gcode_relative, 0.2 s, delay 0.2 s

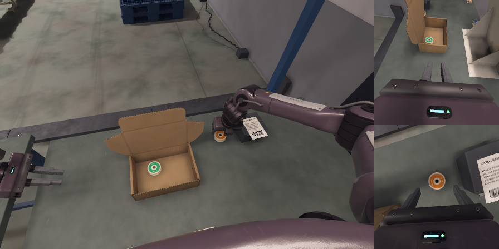R 550 -280 83, 27 -5 -96, -18 -98 0, 85. L 417 322 219, 0 -77 -64, -100 0 0, 21. Base. Head -13 53. Camera 128 -15 764, 58 -14 -80, -22 -97 0

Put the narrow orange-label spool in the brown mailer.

T1 G91 G1 X9.3 Y-2.4 Z-30.5 A0.0 B0.0 C0.0 S73.8
